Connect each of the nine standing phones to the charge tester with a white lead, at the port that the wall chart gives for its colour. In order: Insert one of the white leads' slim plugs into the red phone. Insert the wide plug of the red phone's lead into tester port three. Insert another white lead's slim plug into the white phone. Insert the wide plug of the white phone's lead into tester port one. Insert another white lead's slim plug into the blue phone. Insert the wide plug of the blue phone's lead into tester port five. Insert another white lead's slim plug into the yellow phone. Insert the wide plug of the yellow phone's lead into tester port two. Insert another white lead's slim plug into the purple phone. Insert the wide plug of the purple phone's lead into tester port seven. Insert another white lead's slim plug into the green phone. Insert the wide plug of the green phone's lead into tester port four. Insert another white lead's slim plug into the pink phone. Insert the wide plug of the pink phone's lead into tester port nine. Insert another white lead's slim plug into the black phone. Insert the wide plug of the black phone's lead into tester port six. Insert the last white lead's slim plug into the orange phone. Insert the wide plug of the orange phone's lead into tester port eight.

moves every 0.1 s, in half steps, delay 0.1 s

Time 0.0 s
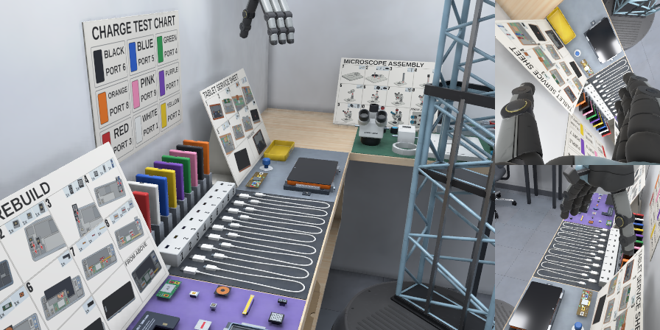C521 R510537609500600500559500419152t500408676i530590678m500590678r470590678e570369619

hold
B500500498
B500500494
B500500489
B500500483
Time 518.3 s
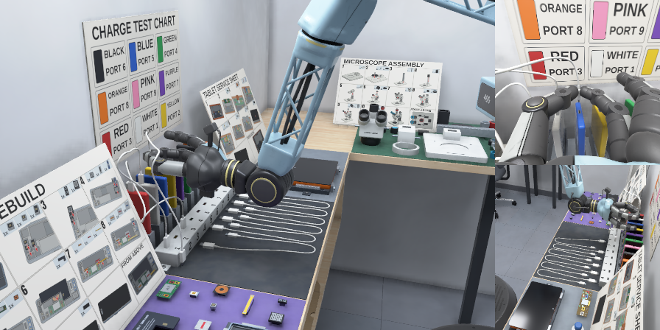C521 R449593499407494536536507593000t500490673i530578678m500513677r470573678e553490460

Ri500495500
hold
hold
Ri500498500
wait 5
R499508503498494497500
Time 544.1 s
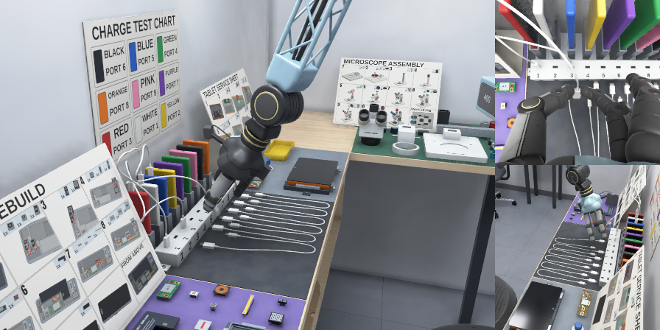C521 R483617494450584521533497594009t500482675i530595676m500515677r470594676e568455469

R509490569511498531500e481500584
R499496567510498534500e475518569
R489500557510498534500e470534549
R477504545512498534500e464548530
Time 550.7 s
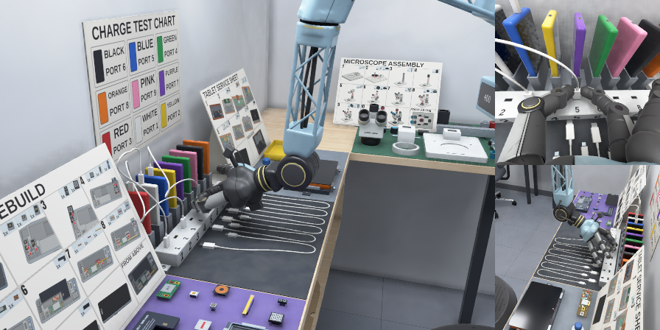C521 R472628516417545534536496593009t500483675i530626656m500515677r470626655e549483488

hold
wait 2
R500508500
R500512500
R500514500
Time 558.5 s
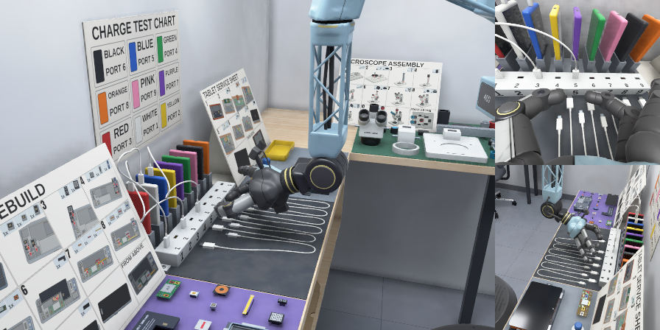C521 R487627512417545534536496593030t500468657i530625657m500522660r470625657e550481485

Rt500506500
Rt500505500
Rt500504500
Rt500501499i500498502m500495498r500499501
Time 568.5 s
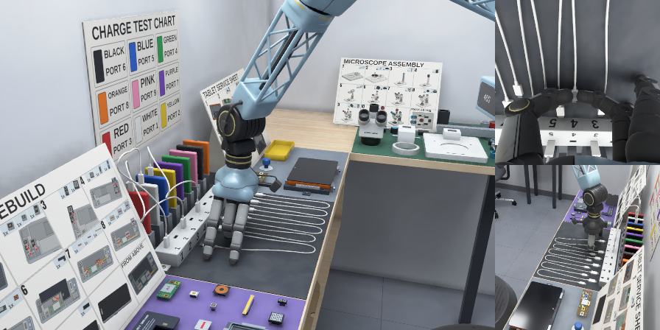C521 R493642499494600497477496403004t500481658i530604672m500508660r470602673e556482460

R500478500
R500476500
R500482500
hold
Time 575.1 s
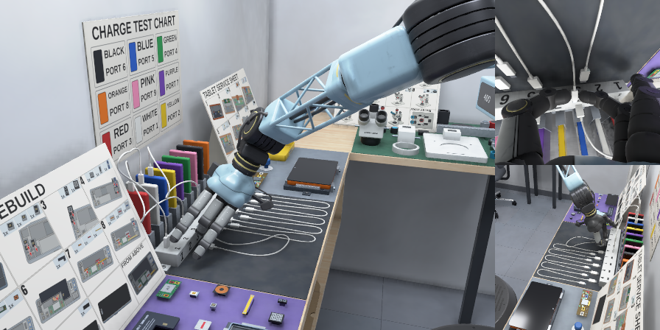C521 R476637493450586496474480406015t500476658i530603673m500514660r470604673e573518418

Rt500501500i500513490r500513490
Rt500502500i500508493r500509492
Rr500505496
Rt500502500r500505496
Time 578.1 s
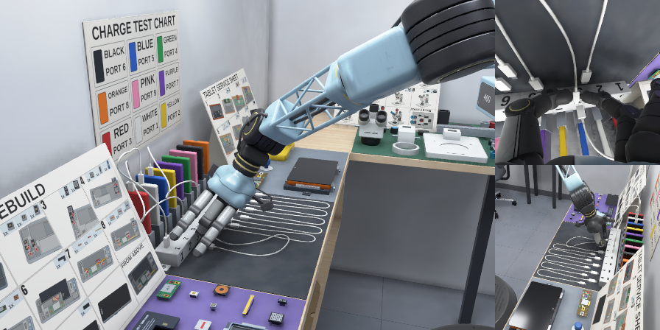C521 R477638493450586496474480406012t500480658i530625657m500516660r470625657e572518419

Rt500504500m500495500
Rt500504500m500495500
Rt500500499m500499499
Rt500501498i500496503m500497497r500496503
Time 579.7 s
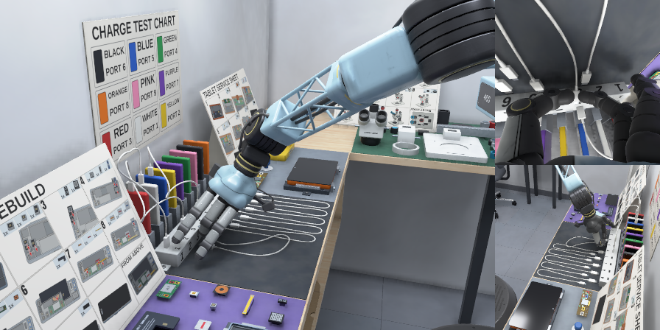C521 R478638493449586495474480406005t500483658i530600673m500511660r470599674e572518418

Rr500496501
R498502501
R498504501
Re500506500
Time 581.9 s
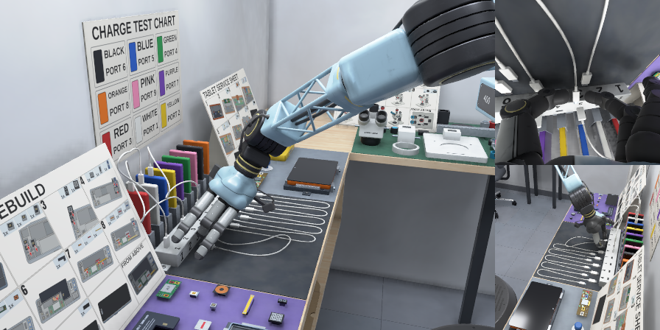C521 R477638493450586496474480406023t500475658i530618662m500522660r470617663e573519418

hold
R503496501r500502498
R507488501i500501499
R514476501
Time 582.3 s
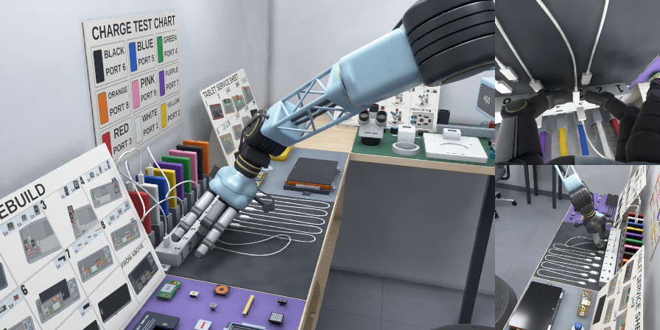C521 R478638493450586496474480406024t500475658i530624657m500522660r470624658e573519418

R520464503e514472488
R517466502e509480492
R510484501
hold
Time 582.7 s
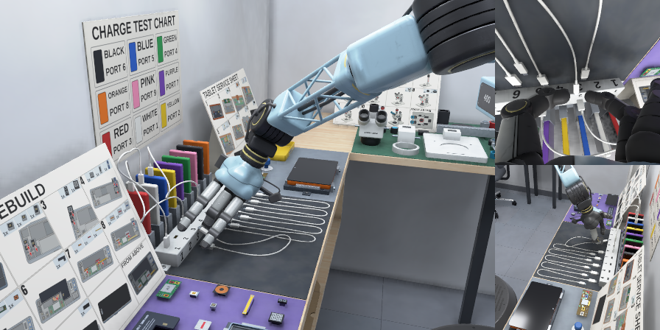C521 R481632494449586496474480406024t500475658i530625657m500522660r470624657e575514416

hold
hold
hold
Rt500498503m500503503
Rt500484514m500517513
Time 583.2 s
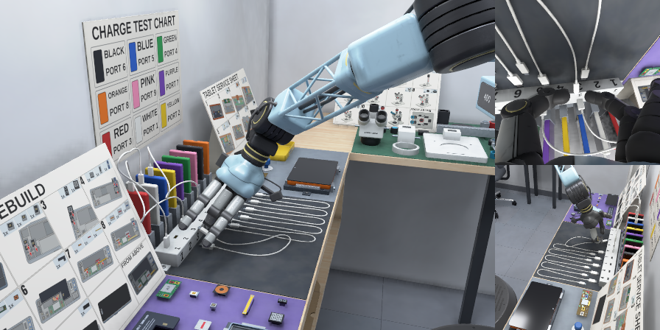C521 R481632494450586496474480406024t500475658i530625657m500522660r470625657e575514416

Rt500462521m500542520
Rt500446517m500556515
Rt500447506m500550505
Rt500467499
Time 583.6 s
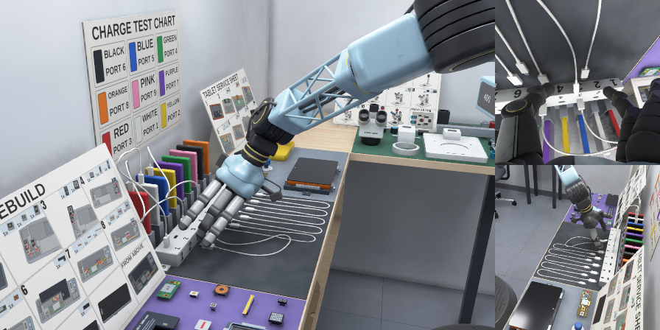C521 R481632494450586496474480406111t500435680i530625657m500569681r470625657e575514416

Rt500481495m500514497
hold
Rm500502499
R501498502t500501500m500497500
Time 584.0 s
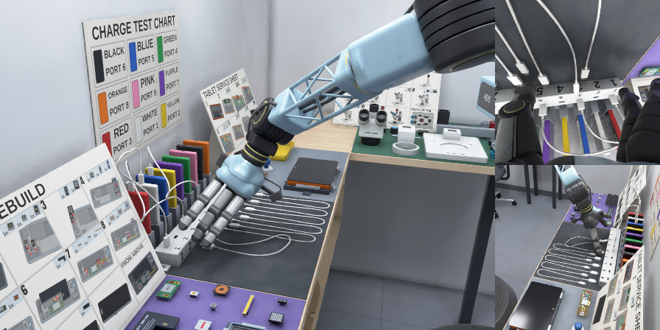C521 R481632494450586496474480406152t500409676i530625657m500590678r470625657e575514416

R501498502498498501500t500506500m500493500
R501498502497498502500t500509500m500490500
R500500504t500511500m500490500
R500500504497498499500t500510499m500490499
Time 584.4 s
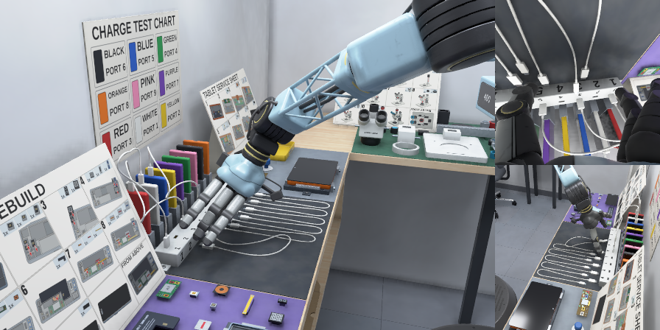C521 R481631494449586494475478406142t500416676i530625657m500581678r470625657e575514416

R501500502496498500500t500508500m500489500
R501498502497498502500t500507500m500489500
R502498503498498501500t500506500m500489500
R502498503498498501500t500506500m500489500
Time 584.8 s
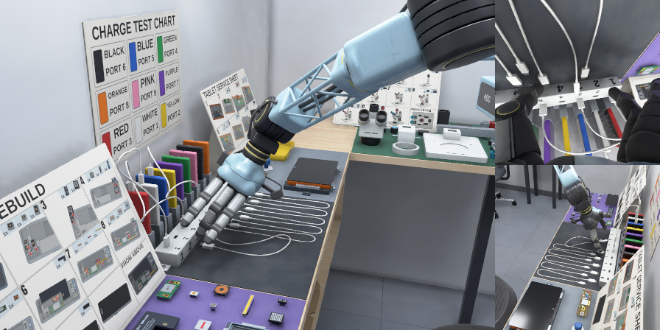C521 R482631494448585491477476406120t500425676i530625657m500568678r470625657e573513418

R501500502497498502500t500507499m500489500
R501500502t500508499m500488500
R501500502498498501500t500508499m500488500
R499498503496498500500t500509500m500488500
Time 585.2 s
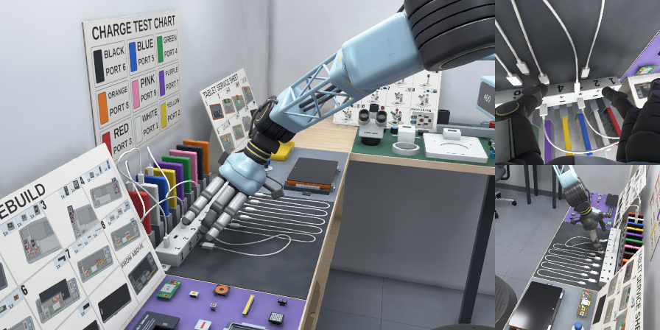C521 R482631495448585489478475406098t500433676i530625657m500555678r470625657e572513419

R499498503496498500500t500509500m500489500
Rt500510500m500488500
R501500502498498501500t500510500m500488500
R502500503497498502500t500509500m500488500
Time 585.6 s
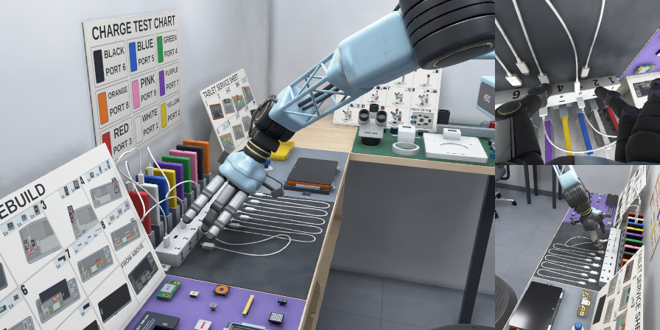C521 R482631495448584487479473406075t500443676i530625657m500541678r470625657e571513420

R502500503497498502500t500510500m500488500
R501498502t500510500m500488500
R501498502498498501500t500512500m500488500
R499498503497498502500t500512500m500495500
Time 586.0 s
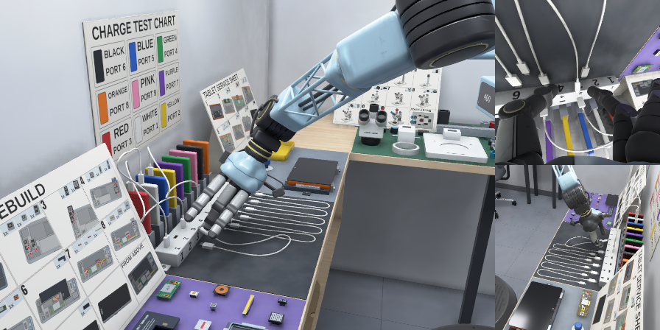C521 R482631495447583485481471406050t500454676i530625657m500527678r470625657e570513421

R499498503497498502500t500512500m500495500
R501498502t500512500m500496500
R502500503498498501500t500512500
Rt500512500
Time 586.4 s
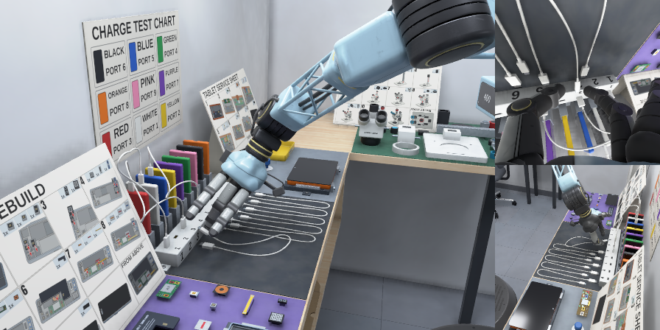C521 R482630496446583482482469407030t500467676i530625657m500520678r470625657e569513423

R501500502t500502499i500499501m500495498
Rt500509497i500495504m500485494r500495504
Rt500502500i500499500m500501500r500501500
Rt500503501i500501499
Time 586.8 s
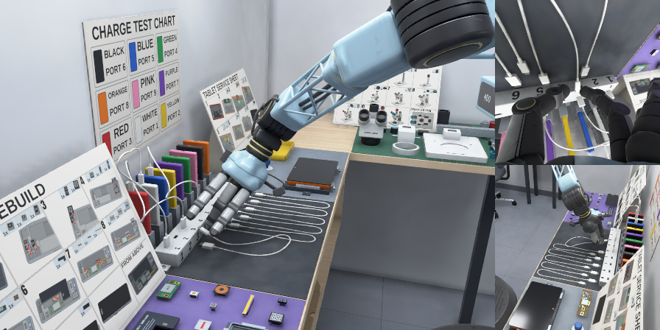C521 R482630496446582482483468407013t500475675i530622659m500511675r470623658e569513423

R499500503496496500500t500502501
R500502504489492504500t500503499i500501500m500496499r500499501e481510522
R501506506485490506500t500509497i500494505m500484494r500493506
R503506505483490507500t500501500i500499500m500499500r500499500
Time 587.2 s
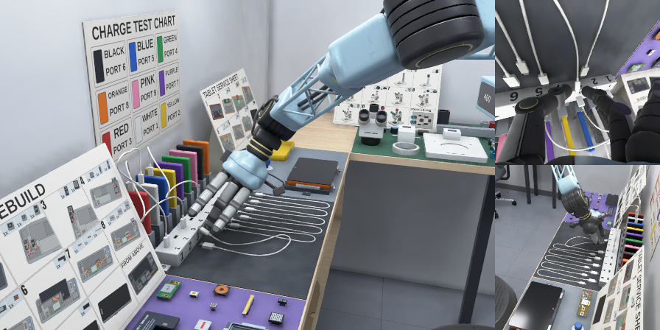C521 R482631496446580476487463408014t500478675i530625657m500516677r470624657e567514425

R501506506483490507500i500501499m500506502r500501499
R502506508483488507500t500497502m500511504
R501506506483488507500
R501504506483488507500
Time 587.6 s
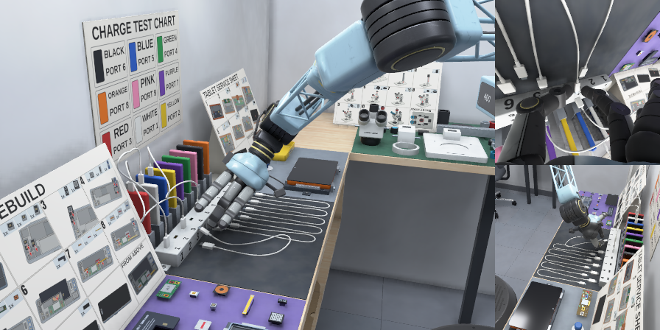C521 R483632497444574463496453412015t500479675i530625657m500518678r470624657e561517434

R501504506483488507500
R501506506482488505500
R501508506482488505500
R502506508483490507500e473526545
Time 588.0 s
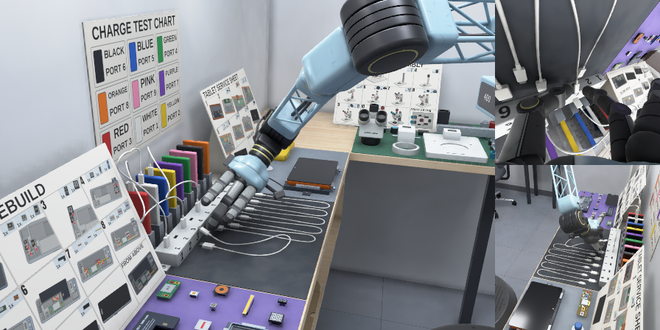C521 R483633498445566449506442418017t500479676i530625657m500519678r470624657e555519444

R501504506487492505500
hold
R500500500498498501500
hold
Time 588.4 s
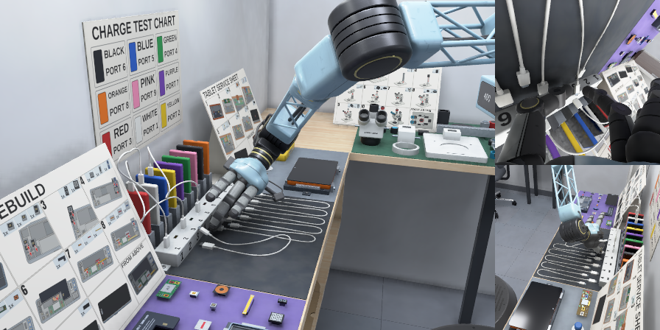C521 R483633499445560442512437423017t500479676i530625657m500519678r470624657e551523451

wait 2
Rt500505500
hold
Rt500504500
hold
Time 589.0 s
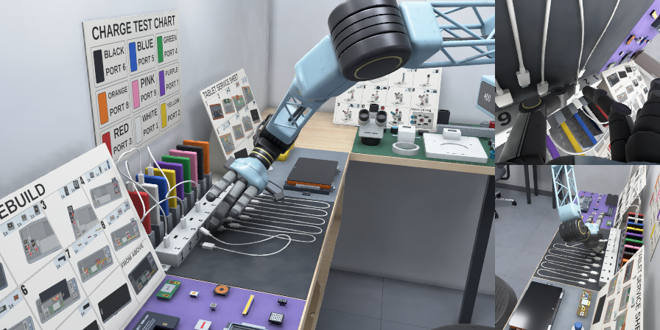C521 R483633499445560442512437423014t500482676i530625657m500519678r470624657e551523451

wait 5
R494504497500504500500
R487510493502508499500
R487512489
R489512488
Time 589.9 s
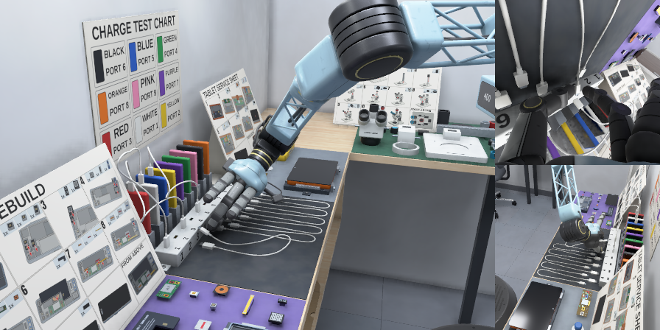C521 R481634498444561444509437423013t500483676i530625657m500519678r470624657e551523450

R491510492
R492508493
R494506494
hold
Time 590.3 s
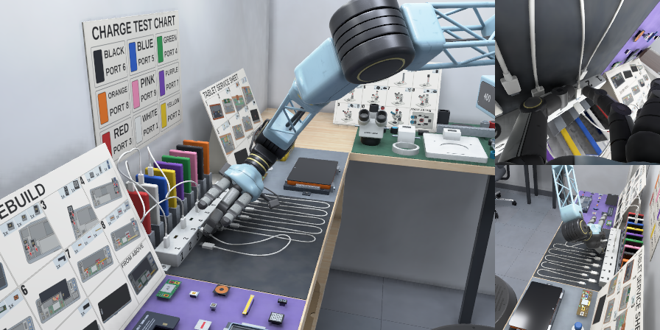C521 R479637496444561444509437422013t500483676i530625657m500519678r470624657e552524449

R499502498
hold
hold
hold
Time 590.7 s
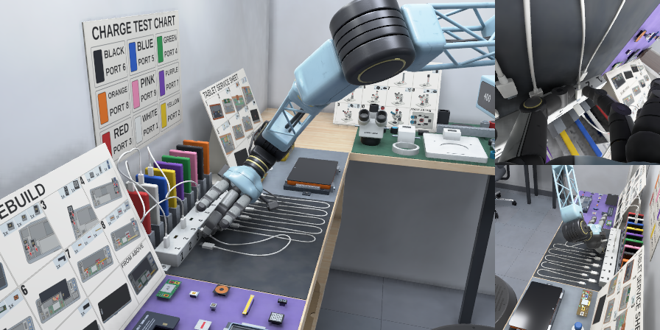C521 R479637495443561445509438422013t500483676i530625657m500519678r470624657e552524449

hold
Rt500504500m500496500
Rt500505500m500494500
Rt500505500
Rt500508496i500497502m500486494r500497502
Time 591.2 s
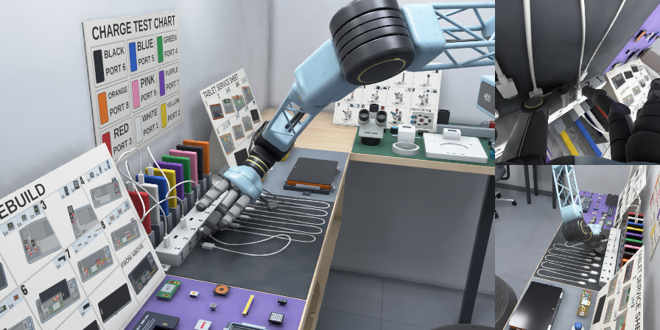C521 R479637495443561445509438422010t500485676i530625657m500518679r470624657e552524449

Rt500516491i500493506m500474486r500493506
Rt500522487i500493506m500466479r500493506
Rt500520489i500492506m500468481r500492506
R500498500t500521489i500492506m500466481r500492506
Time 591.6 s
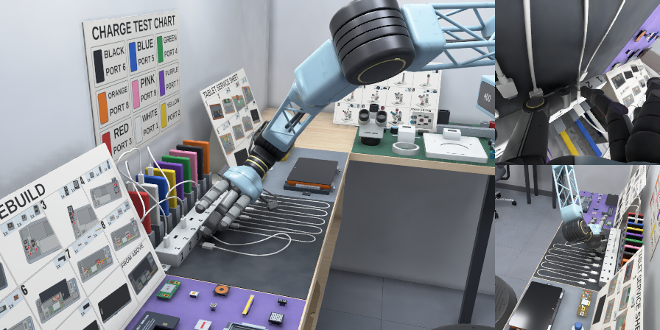C521 R479637495443561445509438422000t500489674i530620661m500513677r470619661e552524449

Ri500492506r500492506
Ri500492505r500492505
Ri500492505r500492505
Ri500492505r500492505
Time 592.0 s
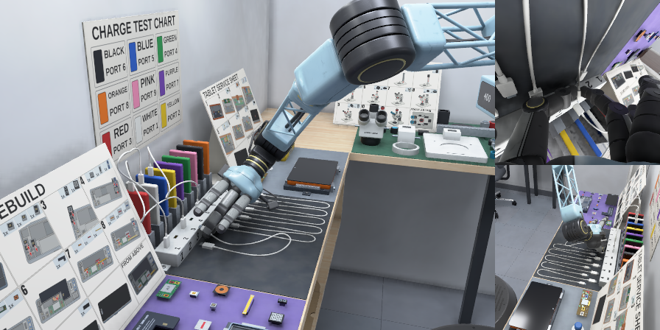C521 R479637495443561445509438422000t500490674i530610668m500513677r470610668e552524449

Ri500492505r500492505
Ri500492504r500492504
R500496500
R503492501
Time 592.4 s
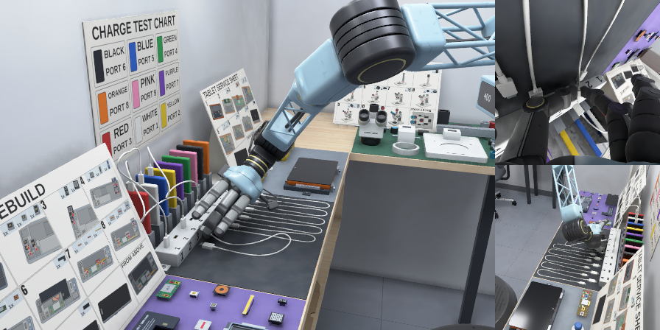C521 R479637495443561445509438422000t500490674i530601674m500513677r470600674e552524449

R504484500i500496501r500497501
R508474498
R511464496e509478483
R516458496
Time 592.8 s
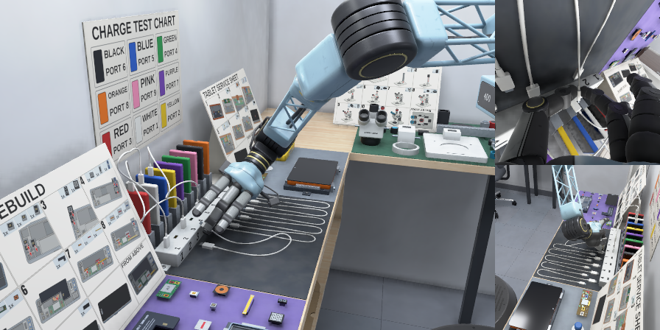C521 R480634495443561445509438422000t500490674i530595676m500513677r470596676e552521448

R513466495
R506482499
hold
hold
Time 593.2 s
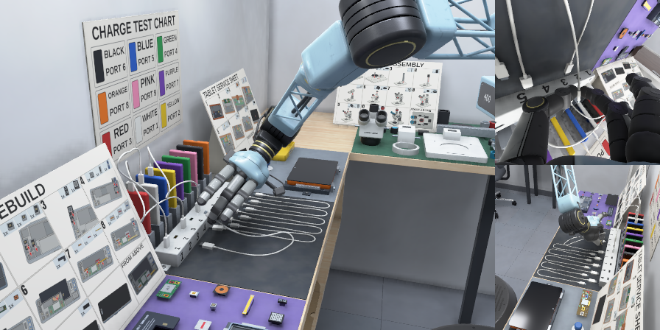C521 R482627494443561445509438422000t500490674i530594676m500513677r470595676e554517445

hold
hold
R506484499487512493500
R511470499473522485500
R512462500468526484500
